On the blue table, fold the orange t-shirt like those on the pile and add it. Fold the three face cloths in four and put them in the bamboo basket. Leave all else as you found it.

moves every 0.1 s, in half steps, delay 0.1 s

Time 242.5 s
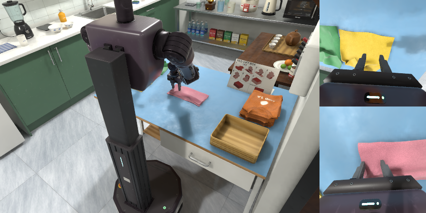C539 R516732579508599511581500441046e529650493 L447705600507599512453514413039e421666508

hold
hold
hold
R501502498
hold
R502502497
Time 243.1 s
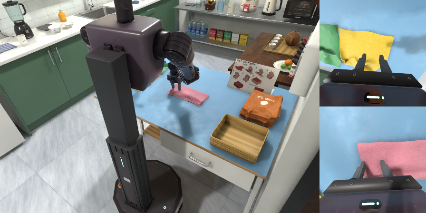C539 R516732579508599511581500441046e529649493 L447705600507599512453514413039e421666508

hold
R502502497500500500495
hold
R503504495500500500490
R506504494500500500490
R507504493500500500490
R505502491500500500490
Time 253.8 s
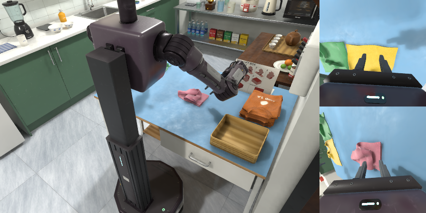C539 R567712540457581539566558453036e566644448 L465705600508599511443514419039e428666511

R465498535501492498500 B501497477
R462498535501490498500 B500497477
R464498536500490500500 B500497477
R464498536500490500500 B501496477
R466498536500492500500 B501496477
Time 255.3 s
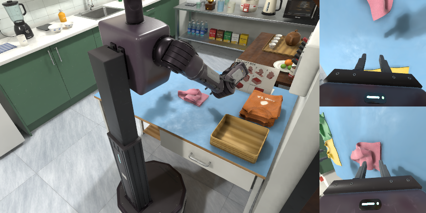C539 R568712540457581539566558453036e563641449 L502705592510599509426514434039e446666514

R488498509500498500500 B501499493
R491500506 B500499495
hold
hold
hold
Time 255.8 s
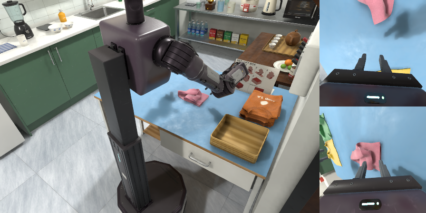C539 R568712540457581539566558452036e562641449 L504704591510599509425514435039e447666514

hold
hold
hold
R498498499501498498500
R496500502503496495500
R496502507506492490500
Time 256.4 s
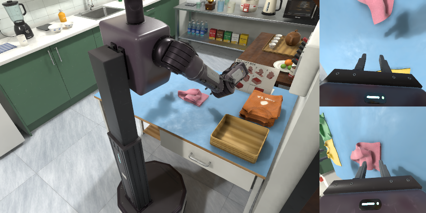C539 R567713541458582540568557454036e562641449 L504704591510599509425514435039e447666514

R498504511509488485500e490508505
R499506513512484481500e486510508
R497508517514480478500e484512507
R499506521515476472500e483514504
R500506523516474467500e480516502
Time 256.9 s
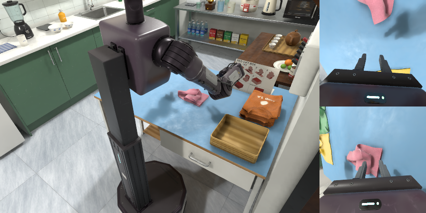C539 R567715545467584543584546473036e558645449 L504705591510599509425514435039e447666514

R501504524517474466500e478518501
R503504521513472463500e477520500
R506500518513470461500e472522499
R507498516509468459500e471522498
R510498511507468458500e469522497
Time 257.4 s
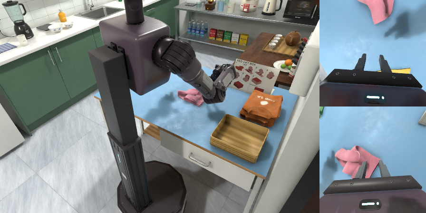C539 R569716552485587546599515503036e551651448 L504704591510599509425514435039e447666514

R511496505503468457500e465522495
R514494497499470460500e464522497
R514492490494470464500e465522495
R512494481491470466500e464520494
R512494472487470468500e462518493
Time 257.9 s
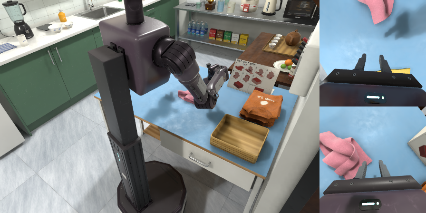C539 R573715550504590542592480533036e541657446 L504704591510599509425514435039e447666514

R510494464485472472500e465516492
R508494460481474477500e468516492
R504496455480474483500e466514493
R501496453480474487500e468512494
R500498451480476490500e471510494
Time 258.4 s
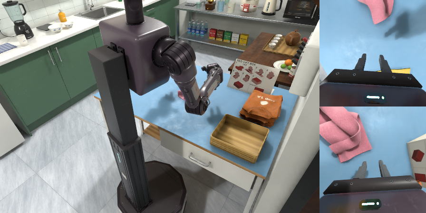C539 R575713539513595529576472559036e531662443 L504704591511599509425514435039e447666514

R496498450481478493500e474508493
R492498453482480498500e477506495
R492498455484482499500e480504497
R493498463487484502500e483504497
R492498467489488503500e487502499
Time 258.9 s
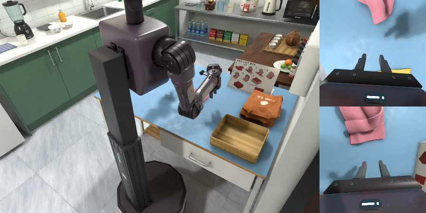C539 R573713527511598516563481576036e524664440 L504704591511599509425514435039e447666514

R492500471492490502500e489502498
R494498480494492501500e493500500
R496498488496496502500e498500503
R499500494497498501500e501500506
R499500497
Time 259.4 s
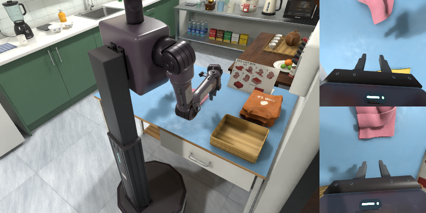C539 R572713523508599511558486580036e521665440 L504705591510599509425514435039e447666514

hold
hold
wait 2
L503498499501498498500
L506496501504494498500
L510496506505490496500
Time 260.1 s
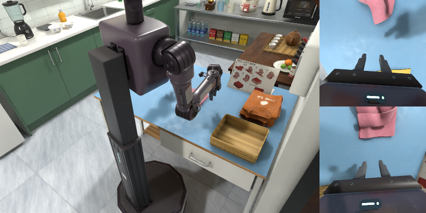C539 R572713523508599511558486580036e521665440 L505704591511599510427515434039e446666514

R498498499 L516496508506486494500
L521494508507484493500
L523492509507480488500
L528492508507478485500
L534492507508476484500e493498519
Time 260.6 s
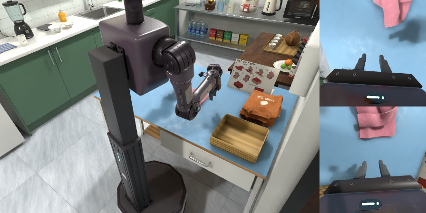C539 R572713523508599511558486580036e522665440 L510703594517597517439524425039e444666516

L536490506506474483500e490498524
L539490505504472479500e489498521
L542492500503470476500e485498521
L546492493500470474500e483498520
L547492489497470470500e485498521
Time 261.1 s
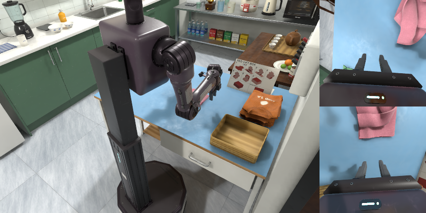C539 R572713523508599511558486580036e522664440 L523701595530591528470537412039e440666522

L548494483493472470500e484496523
L548496476487472468500e484496523
L547496470483472466500e482494522
L542500462479472469500e479496522
L539504456475474468500e481494523
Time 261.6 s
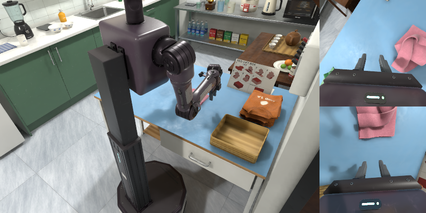C539 R572713523508599511558486580036e522664440 L536701588548583528506529404039e434664528

L535508451470474469500e482494522
L529510445465476473500e482492522
L525512440463478477500e482492522
L519514439460478478500e482492522
L512516435457480483500e483492520
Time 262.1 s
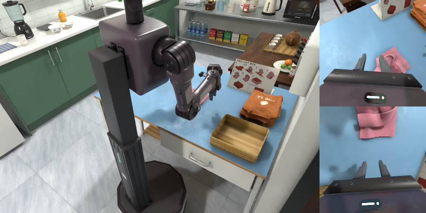C539 R572713523508599511558486580036e522664440 L544704574563576514531492405039e428662533

L506518433455482486500e485490521
L501518437455482489500e485490521
L496518439457482494500e486490519
L490516440457484497500e487490518
L488516443459486498500e488492516
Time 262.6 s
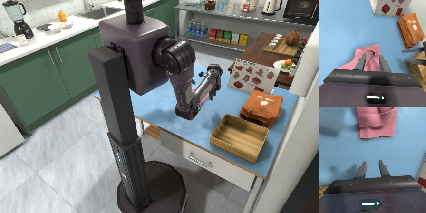C539 R572713523508599511558486580036e522664440 L544709557568573494544453424039e423660538

L486518447461486502500e491492515
L486514451465488504500e492492514
L484512457467490503500e493492512
L483512463472490504500e494494510
L484510469478492505500e496494510
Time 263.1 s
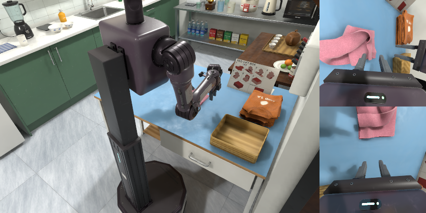C539 R572713523508599511558486580036e522664440 L540714545568570479553433449039e419658541

L488506474481494505500e500496507
L491504480486496503500e501498506
L493502489492498502500e501500506
hold
L499498497
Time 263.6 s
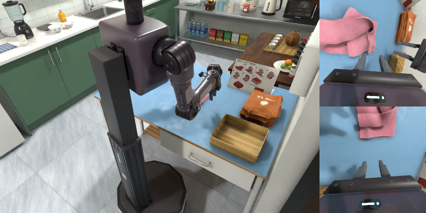C539 R572713523508599511558486580036e522665440 L537715540567569473557429458039e418657542

L499498497500500500500
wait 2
L504506498
L511516497
L518526497
L521532497
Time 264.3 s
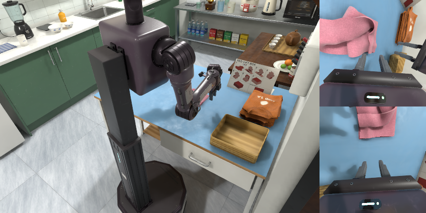C539 R572713523508599511558486580036e522665440 L539717540567569473557429458039e421658542

L522528495
L522518495
L520512487
L519506484
L519502484
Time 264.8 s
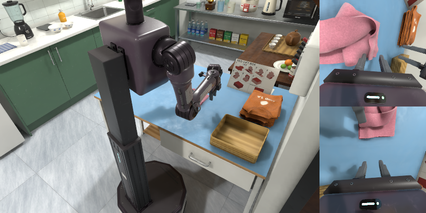C539 R572713523508599511558486580036e522665440 L545724538567569473557429458039e427660540

L516500486500500500489
L511500490
L506500494500500500475
L498502499
L494504501502498501461
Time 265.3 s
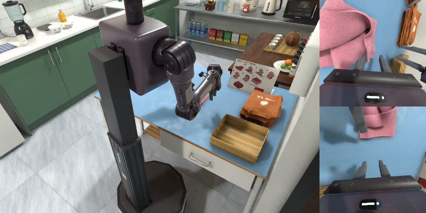C539 R572713523508599511558486580036e522665440 L549724536567569473557429459038e430661539

L491506504
L491506504500500500500
L492506505
L492506505
L493502503
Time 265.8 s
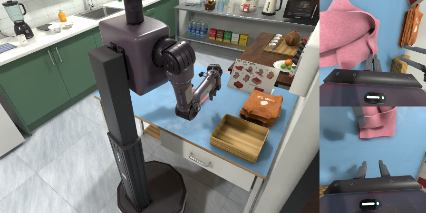C539 R572713523508599511558486580036e522665440 L547726537566570473558429459003e429661539

L494498501
L496496500
L497496498
L497496498
hold
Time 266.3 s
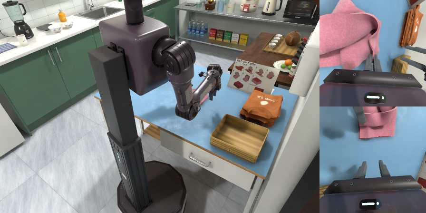C539 R572713523508599511558486580036e522665440 L546726538567570473557429459003e428660540

hold
hold
R499500497500500500503 L496488500503498502500
R498500499500500500506 L491476504507498504500
R496500500 L483464508512496507500
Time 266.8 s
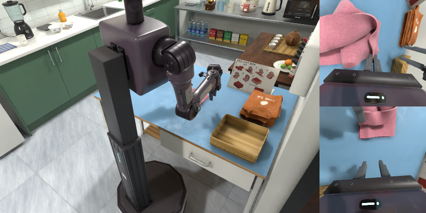C539 R572713523508599511558486580036e522665440 L545724539566571475559431458003e427660540

R494502501499500502510 L478458512515494509500
R492504502 L472458515517494511500
R491502504 L471464517517494511500
L482476510
R498500499 L494492501503500502500
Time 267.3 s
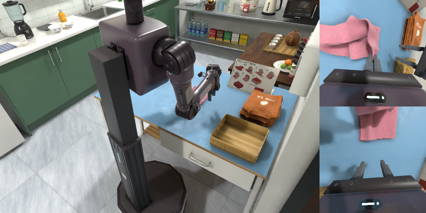C539 R570714524507599510558487580046e522664440 L538714543561579489566442452003e420658542

L498498499502500501500
R494500501499502502500e510494511 L487490506507498507500
R486504508496502502500e511494516 L471478517513498513500
R477506514496500502500 L458476526517498515500
R468508518495498504500 L453478530517498518500
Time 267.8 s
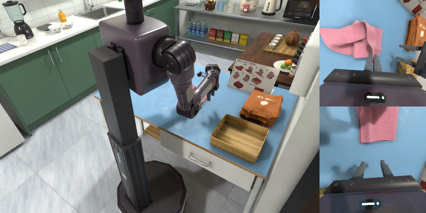C539 R568715526506599508559490580046e523664443 L533710547555584496571452449003e417656544

R467510519495500504500 L452484529517498518500
R466512521495500504500 L454494528516500517500e495486520
R463514522495500504500 L455506527513500517500e493486519
R461516525495500504500 L455514527511500516500
R465516523495500504500 L461518521510500514500
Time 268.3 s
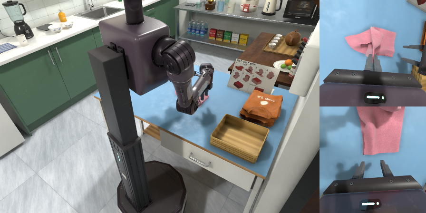C539 R558719533502600503559496581046e523662448 L520710555541591508577470444003e414652548

R467516519 L468520518509500512500
R474512515498500503500 L477518511506500509500
R483508508 L483514508505500508500
R491504504 L491508504
R496500500500500500500
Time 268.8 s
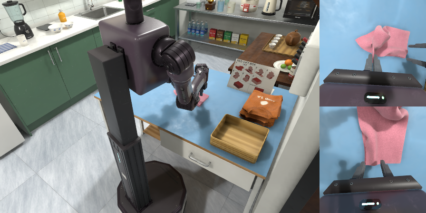C539 R552723537500600500559500581046e523661452 L515714559534593513579479442003e413651549

R499498497
hold
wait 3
R502498497
hold
hold
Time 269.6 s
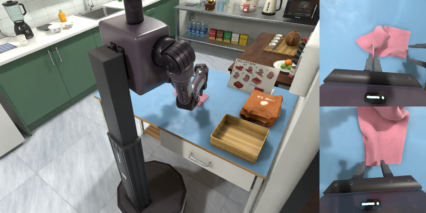C539 R552723537500600500559500581046e523661452 L515714559534593513579479443003e413651549

hold
R500506500
R502514504
R504520505
R504524505498500499500
R502526501
